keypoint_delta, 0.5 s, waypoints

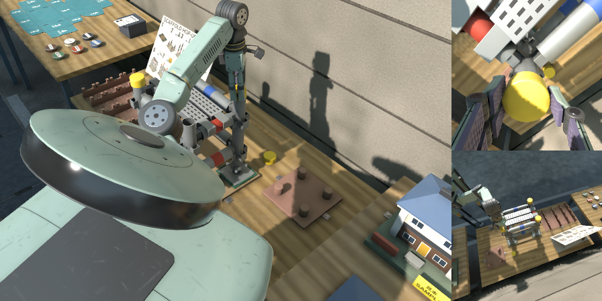R 43 691 992, 10 100 -2, 11 1 99, 49. Base. Camera 1770, 0 69 72, 100 0 0

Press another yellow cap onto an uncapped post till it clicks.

R515517497478502513476501495 B500500500
